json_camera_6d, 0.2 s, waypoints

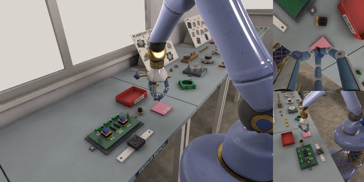R 96 26 819, 6 87 49, 39 -47 79, 11, tips 0 -10 144, 13 6 145, -14 7 145. Base. Camera 515, -7 -87 -49
{"arm": {"position": [0.096, 0.026, 0.819], "rotation": [-0.918, -0.142, 0.371, 0.392, -0.473, 0.789], "gripper": 0.011, "thumb": [0.000, -0.010, 0.144], "index": [0.013, 0.006, 0.145], "middle": [-0.014, 0.007, 0.145]}, "base": [0.000, 0.000, 0.000]}

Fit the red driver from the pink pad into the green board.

{"arm": {"position": [0.068, 0.034, 0.804], "rotation": [-0.972, -0.052, 0.231, 0.227, -0.485, 0.845], "gripper": 0.011, "thumb": [0.000, 0.007, 0.133], "index": [-0.017, -0.005, 0.125], "middle": [0.016, -0.006, 0.124]}, "base": [0.000, 0.000, 0.000]}
